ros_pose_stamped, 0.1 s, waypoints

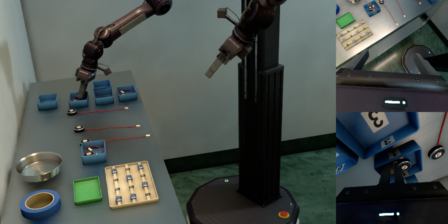R 511 -464 31, 35 -16 -92, 72 68 16, 9. L 394 298 315, 26 -56 -79, -91 -42 1, 110. Base. Camera 1286 1303 792, -52 -75 -42, -80 59 -7
right_pose: {position: {x: 0.5109, y: -0.4638, z: 0.0313}, orientation: {x: 0.402, y: 0.895, z: -0.001, w: 0.195}}
right_gripper: {position: 0.0089}
left_pose: {position: {x: 0.3938, y: 0.2984, z: 0.3153}, orientation: {x: 0.797, y: -0.508, z: 0.274, w: 0.178}}
left_gripper: {position: 0.1100}
base: {forward: 0.0000, left: 0.0000, turn_left: 0.000}

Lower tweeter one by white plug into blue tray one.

right_pose: {position: {x: 0.5114, y: -0.4632, z: 0.0317}, orientation: {x: 0.396, y: 0.897, z: 0.000, w: 0.195}}
right_gripper: {position: 0.0179}
left_pose: {position: {x: 0.3937, y: 0.2987, z: 0.3153}, orientation: {x: 0.797, y: -0.508, z: 0.275, w: 0.179}}
base: {forward: 0.0001, left: 0.0001, turn_left: 0.000}
